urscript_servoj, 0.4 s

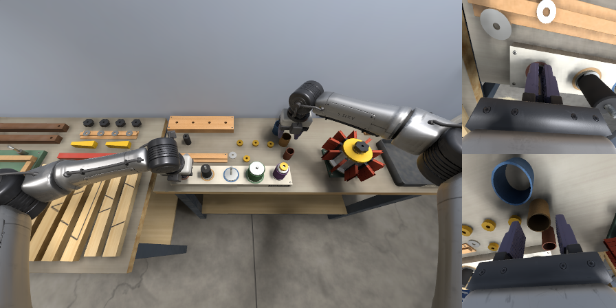R joints 93 35 -108 82 -85 75 -129, 606 -217 931, 0 0 -100, -9 -100 0, 50. L joints 73 45 -87 120 65 -86 75, 459 169 907, 18 0 -98, -1 -100 0, 7. Torso joints 398. Base. Head 0 61. Camera 226 0 1450, 49 0 -87, 0 -100 0
servoj([1.6311, 0.6045, -1.8784, 1.4275, -1.4814, 1.3062, -2.2480]) # right
rq_move(120) # right
servoj([1.2743, 0.7806, -1.5136, 2.0946, 1.1400, -1.4986, 1.3143]) # left
rq_move(237) # left
set_torso([0.398])
set_base([0.000, 0.000, 0.0000])
set_head([-0.0004, 1.0606])

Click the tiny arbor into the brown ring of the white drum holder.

servoj([1.5921, 0.5958, -1.8857, 1.4095, -1.5040, 1.2730, -2.2504]) # right
servoj([1.2767, 0.7796, -1.5122, 2.0946, 1.1436, -1.5025, 1.3154]) # left
rq_move(255) # left
set_base([0.000, 0.000, 0.0002])
